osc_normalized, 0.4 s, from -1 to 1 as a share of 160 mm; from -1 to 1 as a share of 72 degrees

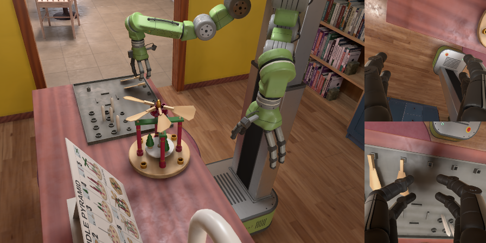R 453 -281 114, -5 6 -100, -18 98 7, 37, tips 19 -26 147, 18 27 147, -18 26 147, -18 -26 147. L 334 498 279, 0 1 -100, 27 -96 0, 126, tips 18 74 147, 18 -74 147, -18 -74 147, -18 74 147. Base. Camera 810 1034 879, -32 -72 -61, -93 38 4

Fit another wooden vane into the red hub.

[-0.047, -0.301, -0.166, -0.003, 0.020, -0.112, 0.42, 0.000, 0.000, 0.000, 0.000, 0.000, 0.000, 0.000, 0.000, 0.000, 0.000, 0.000, 0.000, 0.000, -0.002, 0.001, 0.000, 0.000, 0.000, -1.00, 0.000, 0.000, 0.000, 0.000, 0.000, 0.000, 0.000, 0.000, 0.000, 0.000, 0.000, 0.000, 0.000, 0.000, 0.000]
